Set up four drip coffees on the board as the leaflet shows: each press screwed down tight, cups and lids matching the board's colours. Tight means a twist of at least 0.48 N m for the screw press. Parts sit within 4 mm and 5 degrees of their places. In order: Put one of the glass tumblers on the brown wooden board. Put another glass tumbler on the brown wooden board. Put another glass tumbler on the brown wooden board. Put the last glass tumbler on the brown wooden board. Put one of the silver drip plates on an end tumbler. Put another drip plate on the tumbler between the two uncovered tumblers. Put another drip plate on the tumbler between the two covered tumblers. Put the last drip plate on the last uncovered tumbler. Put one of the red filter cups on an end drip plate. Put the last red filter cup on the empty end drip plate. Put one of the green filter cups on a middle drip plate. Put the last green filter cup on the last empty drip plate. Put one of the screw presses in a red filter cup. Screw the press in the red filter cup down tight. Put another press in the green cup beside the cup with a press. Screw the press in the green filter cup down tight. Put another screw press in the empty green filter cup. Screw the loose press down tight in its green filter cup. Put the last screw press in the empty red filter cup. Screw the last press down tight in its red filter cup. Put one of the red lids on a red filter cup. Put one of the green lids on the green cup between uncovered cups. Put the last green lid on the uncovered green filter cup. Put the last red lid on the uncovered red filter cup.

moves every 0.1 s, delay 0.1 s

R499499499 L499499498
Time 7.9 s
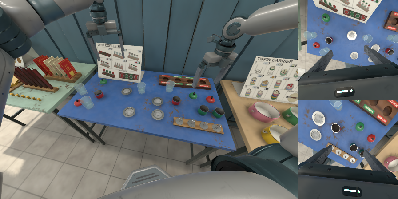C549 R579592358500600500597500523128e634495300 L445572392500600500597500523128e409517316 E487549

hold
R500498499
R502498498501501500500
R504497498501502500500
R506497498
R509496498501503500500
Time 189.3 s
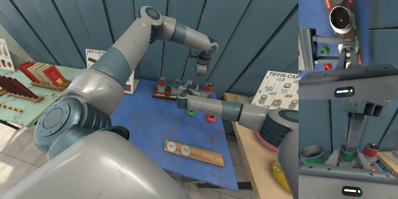C549 R581619392551525583585500448057e603570282 L579621389500600500538500592015e499529372 E544549

R499499498 L499500499500572500500
L500500499500574500500e499516503
L500499498500574500500
L500499498500574500500e501510501
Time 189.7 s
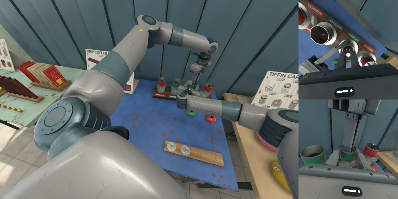C549 R581619392551525583585500448057e603570281 L579621389500600500590500545015e497533374 E544549

L500499499500574500500
L500499499500574500500e502510501
L500499499500574500500
L500499499501574500500e502509501
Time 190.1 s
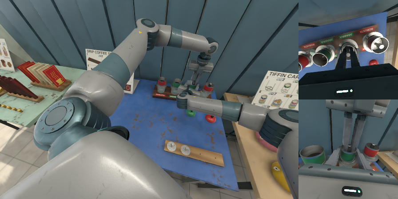C549 R581619392551525583585500448057e603570281 L579621389500600500592500462015e496536375 E544549

L500499499501574500500
L500499499501574500500e502507500
L500500499500574500500
L500499499500574500500e502505499
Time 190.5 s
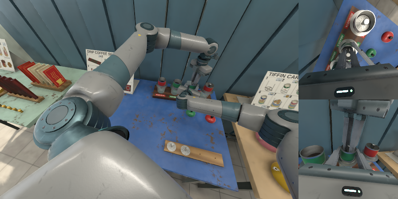C549 R581620392551524583585500448057e603570281 L579621389500600500532500405015e496539375 E544549

L500499499500574500500
L500499499501574500500
L500499499501574500500e502507500
L500499499500574499500
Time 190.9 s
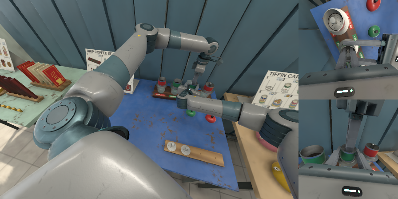C549 R581619392551525583585500448057e603569282 L579620389500600500450500414015e496540375 E544549

L500499499500574499500
L500499499500574500500e502508500
L500499499500574500500
L500499499500574500500e503503499
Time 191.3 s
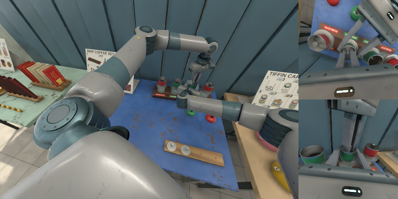C549 R581619392551525583585500448057e603569281 L579620389500600500402500481015e495542376 E544549

L500500499500574499500
L500500499500574499500
L500499499500574499500e502506500
L500499499500569500500
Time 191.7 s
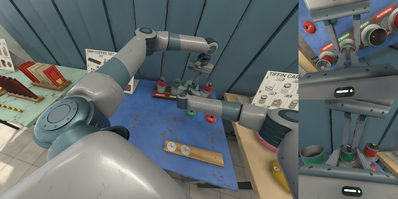C549 R581619392551525583585500448057e603570282 L579621389500600500428500570015e495544376 E544549

L500499499500548500500
L500499499500525500500
hold
hold
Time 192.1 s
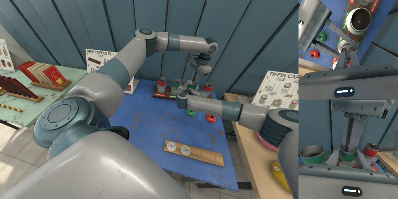C549 R581619392551525583585500448057e603570282 L579621389500600500472500596015e495544376 E544549

hold
L500499499500500500510
L500499499500500500505
hold
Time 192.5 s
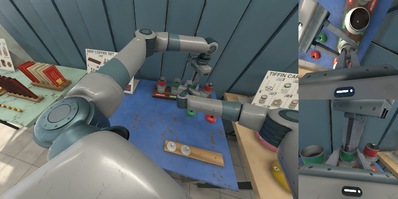C549 R581619392551525583585500448057e603570281 L579621389500600500474500597024e495545376 E544549

hold
hold
L500498498501485500500
L500497498501462500500e502498499
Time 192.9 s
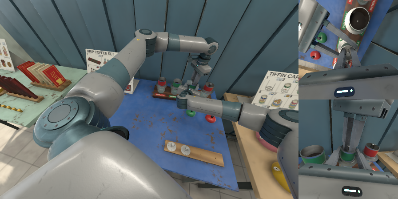C549 R581619392551525583585500448057e603570281 L579621389500600500474500596020e495545376 E544549

L500496498500441500500
L500496498500430499500e503495499
L500498498500427500500e503496498
L499498499500426500500
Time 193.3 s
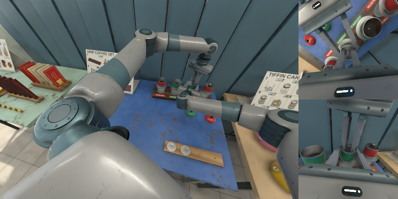C549 R581620392551525583585500448057e603570281 L579621389500600500428500569020e495544376 E544549

L500498499500426500500
L500499499500426500500e504496498
L500499498500426500500
L500499498500426500500
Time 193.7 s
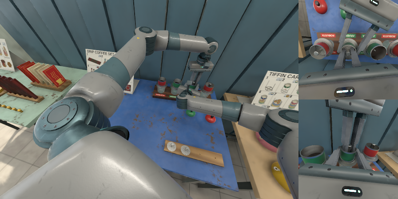C549 R581619392551525583585500448057e603570281 L579620389500600500400500492020e495542376 E544549

L500498498500426500500e504496498
L499499499500426500500
L499499499500426500500
L500498499500427500500e505496498
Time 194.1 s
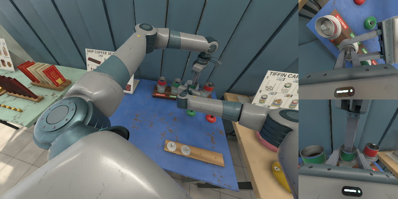C549 R581619392551525583585500448057e603569281 L579620389500600500441500419020e495539375 E544549

L500498498500427501500
L500498498500426501500
L500499498500426500500e506496498
L500499498500426500500
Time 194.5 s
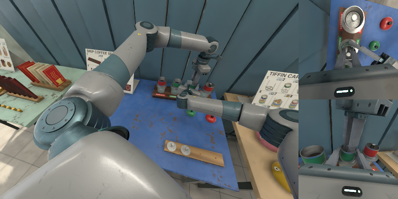C549 R581619392551525583585500448057e603569281 L579620389500600500521500402020e496538375 E544549

L500499499500426500500e505493497
L500499498500426500500
L500498498500426500500
L500498498500427500500e504494497
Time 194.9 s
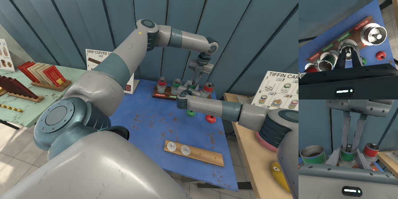C549 R581619392551525583585500448057e603570281 L579620389500600500588500452020e497536374 E544549

L499499499500427500500
L499499499500426500500
L500499499500426500500e505494497
L500500498500426500500
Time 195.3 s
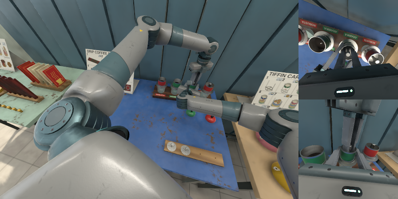C549 R581619392551525583585500448057e603570281 L579620389500600500594500534020e497533374 E544549

L500500498500426500500
L500501498501435500500e504496497
L500500498501457500500
L500499498501479500480
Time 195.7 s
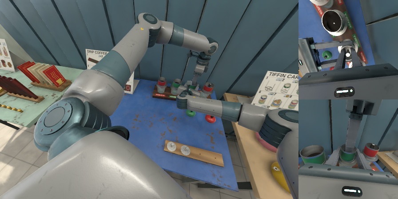C549 R581619392551525583585500448057e603570281 L579621389500600500537501593020e498531373 E544549

hold
hold
hold
L500499499500509500500
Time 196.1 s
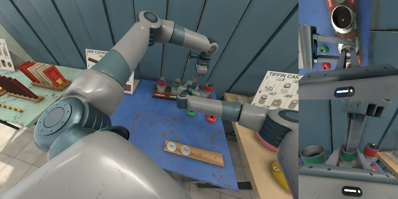C549 R581619392550525583585500448057e603570281 L579621389500600500519500598014e498530373 E544549

L500499499500531500500e503506500
L499499499500553500500
L499499499500568500500
L499499499500572500500e500511502
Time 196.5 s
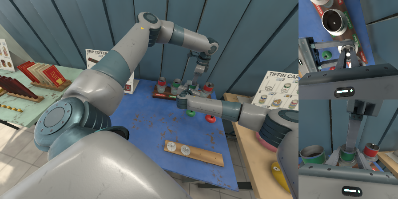C549 R581619392551525583585500448057e603570282 L579621389500600500554500584014e498531373 E544549

L500499499500573500500
L500499499500574500500
L500499499500574500500e502510501
L500499499500574500500
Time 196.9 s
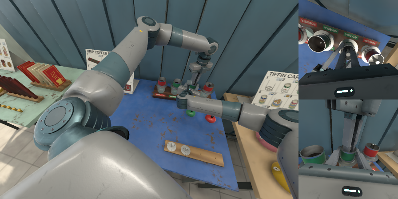C549 R581619392551525583585500448057e603570281 L579621389500600500599500515014e497534374 E544549

L500499500501574500500
L500500499501574500500e501510501
L500499499501574500500
L500499499500574500500e502508500
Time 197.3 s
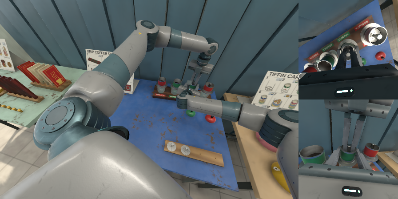C549 R581619392551524583585500448057e603570281 L579621389500600500577500436014e496537375 E544549

L500499499500574500500
L500499499500574500500e502508500
L500499499501574500500
L500500499501574499500e502507501
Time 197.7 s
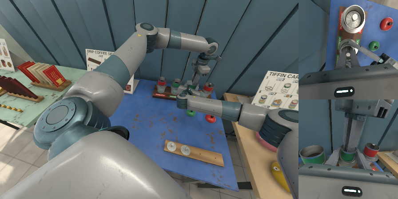C549 R581619392551525583585500448057e603570281 L579621389500600500502500400014e496539375 E544549

L500500499501574499500
L500500499500574500500
L500500499500574500500e503506499
L500500499500574500500
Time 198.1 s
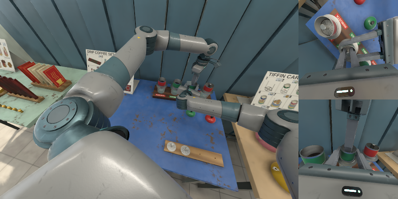C549 R581620392551524583585500448057e603570281 L579622389500600500426500433014e495542376 E544549

L500500498500574500500
L500500498500574500500e502508500
L500500498500574499500
L500500499500574499500e502504500
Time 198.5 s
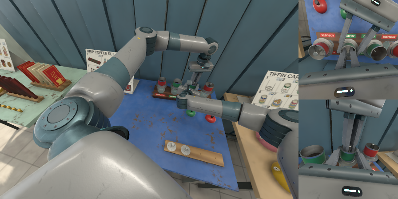C549 R581619392551525583585500448057e603570281 L579621389500600500401500512014e495543376 E544549

L500500498500574499500
L500500499500574500500
L500500499500570500500e503505499
L500500499500550500500
